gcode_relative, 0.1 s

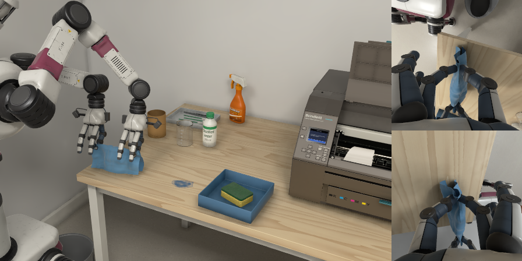R 454 -340 88, -23 -4 -97, -96 -15 24, 0, tips 0 -9 146, 23 78 145, 0 8 148, -23 77 145. L 427 -185 87, -22 -9 -97, 96 12 -23, 0, tips 0 12 144, 23 -77 145, 0 -5 143, -23 -78 145. Camera -677 -1152 807, 81 41 -42, 45 -89 2

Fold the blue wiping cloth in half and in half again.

T1 G91 G1 X12.1 Y1.7 Z-7.4 A-0.3 B1.5 C0.0 S0.0
T2 G91 G1 X13.3 Y1.6 Z-7.1 A-1.4 B0.9 C0.3 S0.0
